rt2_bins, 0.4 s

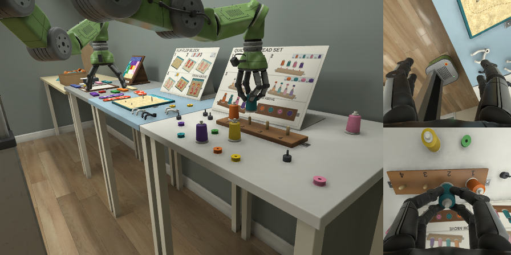R 599 -153 113, 0 -1 -100, 4 100 -1, 9, tips 19 -12 144, 18 13 145, -18 10 144, -18 -11 144. L 319 405 136, 0 0 -100, 86 -52 0, 126, tips 18 74 147, 18 -74 147, -18 -74 147, -18 74 147. Base. Camera -75 -685 297, 58 75 -32, 78 -63 -5

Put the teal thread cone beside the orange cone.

0 129 131 118 129 127 130 255 128 128 128 128 128 128 128 128 128 128 128 128 128 128 128 128 128 128 0 128 128 128 128 128 128 128 128 128 128 128 128 128 128 128
